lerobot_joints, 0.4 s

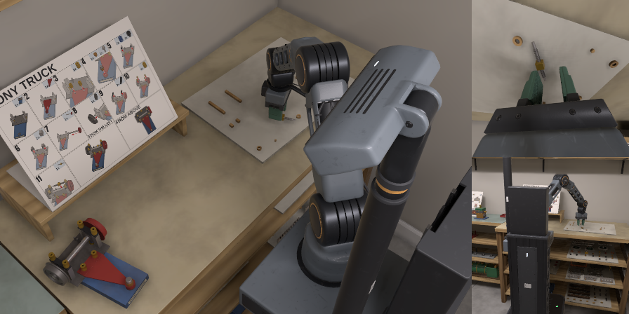R joints 40 38 94 0 48 121, 442 -315 54, 0 0 -100, -33 94 0, 32. Torso joints 505. Base. Camera -185 659 1186, 41 -51 -76, -78 -63 0
{"j1.pos": 39.5, "j2.pos": 38.5, "j3.pos": 93.8, "j4.pos": 0.1, "j5.pos": 48.0, "j6.pos": 120.8, "grip.pos": 35, "t1.pos": 505.1, "forward.pos": 0.0, "left.pos": 0.0, "turn_left.pos": 0.0}

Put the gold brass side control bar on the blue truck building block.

{"j1.pos": 40.6, "j2.pos": 41.1, "j3.pos": 90.7, "j4.pos": -0.2, "j5.pos": 48.2, "j6.pos": 119.9, "grip.pos": 35, "t1.pos": 505.2, "forward.pos": 0.2, "left.pos": 0.0, "turn_left.pos": 0.0}
